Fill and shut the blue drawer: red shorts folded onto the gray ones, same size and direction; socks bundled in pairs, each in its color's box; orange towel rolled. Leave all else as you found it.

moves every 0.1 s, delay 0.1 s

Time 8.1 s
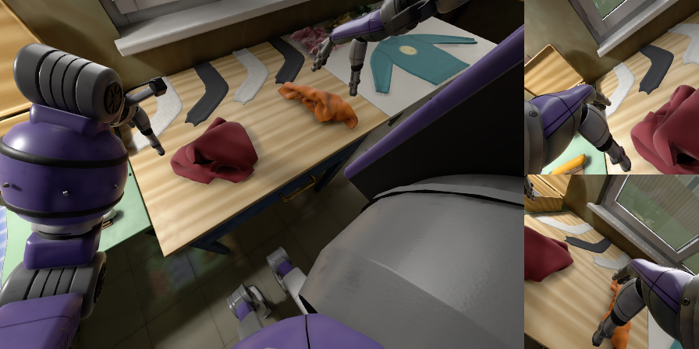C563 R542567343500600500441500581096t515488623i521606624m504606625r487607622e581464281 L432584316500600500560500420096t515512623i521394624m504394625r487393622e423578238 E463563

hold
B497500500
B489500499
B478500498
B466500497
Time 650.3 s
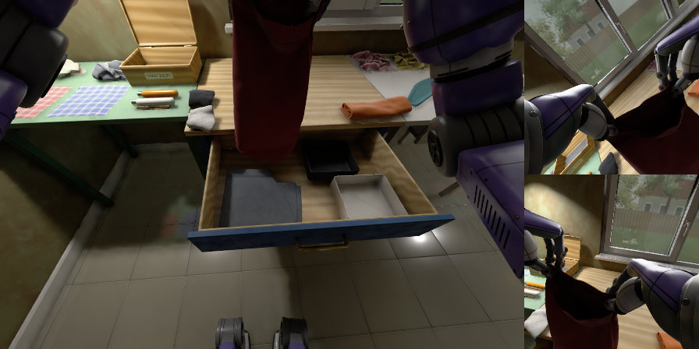C553 R524522369453585526507474596000t514538625i524550626m503551627r488546620e574543291 L491514372503596529474529408001t513461624i517447626m504445625r488453622e434515295 E500553

hold
hold
hold
hold
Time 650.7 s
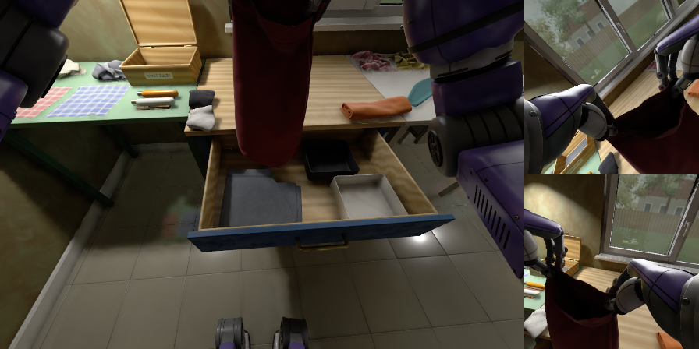C553 R524522369453585526507474596000t514538625i524550626m503551627r488546620e574543291 L491514372503596529474529408001t513461624i517447626m504445625r488453622e434515295 E500553

hold
hold
R504508491499499500500 L503508490498500501500
R507516480497498500500 L506517479496500501500
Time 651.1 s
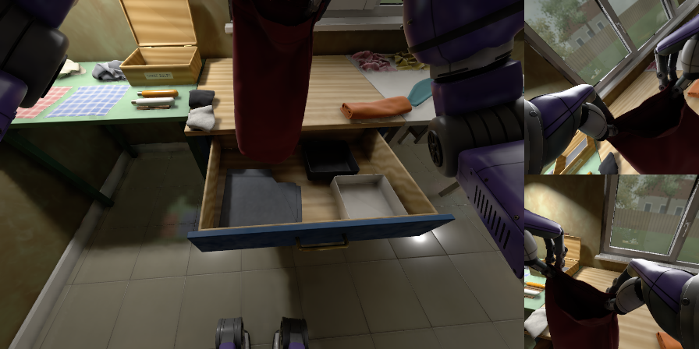C553 R524522368453585525507475596000t514538625i524550626m503551627r488546620e574543291 L491515372502596529474528408001t513461624i517447626m504445625r488453622e434515295 E500553

R506520468495498499500 L505520468495500501500e485509497
R503520459494497499500 L502521460494500502500
R499521456493496499500e517515487 L498522456492499502500
R496522455491495499500 L495524455490499502500
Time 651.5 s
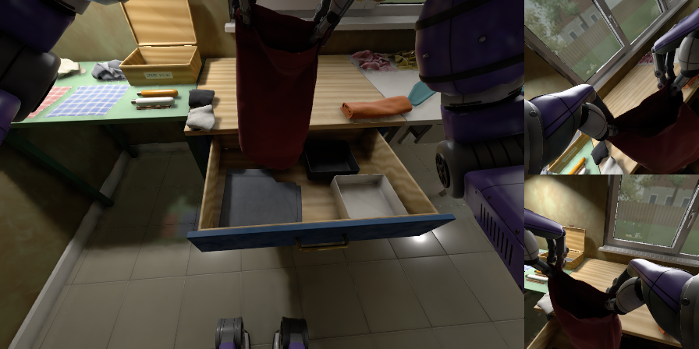C553 R526530353453586518503481598000t514538625i524550626m503551627r488546620e581551286 L493524357500598521473521406001t513461624i517447626m504445625r488453622e429519294 E500553

R492525455490495499500 L492527456489499503500
R489527456489494499500 L489530456488499503500
R486528459489493499500 L486532457488499503500e482510493
R485529461489492499500e511508489 L484533459488498504500e478503490
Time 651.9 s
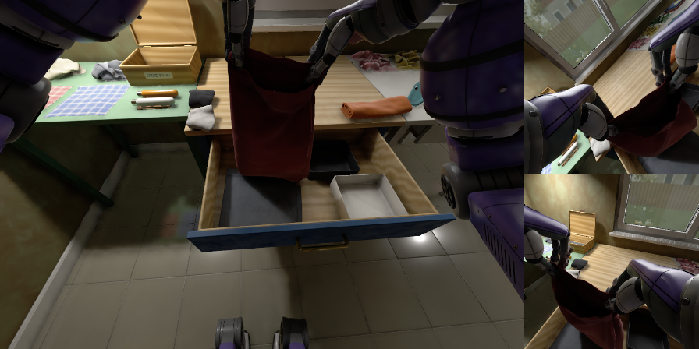C553 R522542334453588502496495600000t514538625i524550626m503551627r488546620e585558281 L489536337497600507474505404001t513461624i517447626m504445625r488453622e421525293 E500553

R483530463488491499500e510506490 L483535460487497504500e476498489
R483530464487490499500e504508493 L483535462485497503500e478499488
R482528468487490499500e504504495 L482534465485497503500e480499489
R483527471487491498500e503503497 L483533468485497503500e483500489
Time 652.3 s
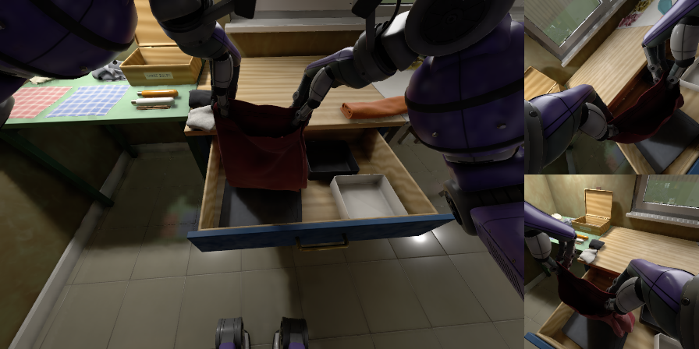C553 R514555318456588482483512598000t514538625i524550626m503551626r488546620e588562277 L482551320492599488478486403001t513462624i517447626m504445625r488453622e412526288 E500553

R486524475488491498500 L486529472486497503500e488503492
R488520480489491499500 L488524478488497503500
R490516485490492499500 L490520482490497502500
R492512489493494499500 L492515487492497502500
